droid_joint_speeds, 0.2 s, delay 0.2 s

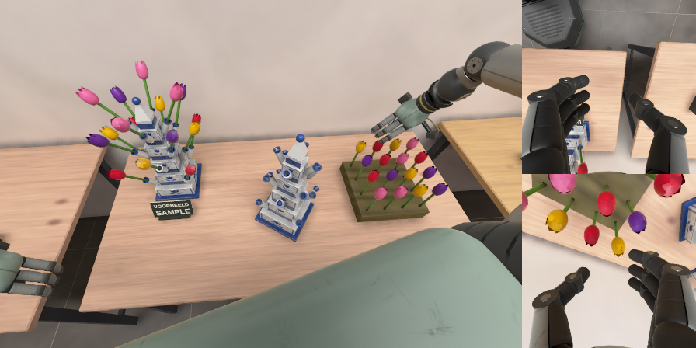R joints 112 84 -127 81 -55 12 -18, 514 -606 275, 35 12 -93, -32 95 1, 55, tips 0 -37 145, 23 36 147, 0 36 147, -23 36 147. L joints 115 84 -125 124 -80 -4 22, 367 422 275, 0 1 -100, 29 96 1, 55, tips 0 38 145, 23 -36 147, 0 -36 147, -23 -36 147. Torso joints 852. Base. Head -19 55. Camera 121 -24 827, 54 -18 -82, -32 -95 0

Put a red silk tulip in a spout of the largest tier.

[-0.31, -0.12, -0.07, -0.21, 0.40, 0.18, 0.10, 0.55, 0.000, 0.000, 0.000, 0.000, 0.000, 0.000, 0.000, 0.000, 0.000, 0.000, 0.000, 0.000, 0.00, 0.00, 0.00, 0.00, 0.00, 0.00, 0.00, 0.55, 0.000, 0.000, 0.000, 0.000, 0.000, 0.000, 0.000, 0.000, 0.000, 0.000, 0.000, 0.000, 0.001, 0.000, 0.000, 0.00, 0.00, 0.00]
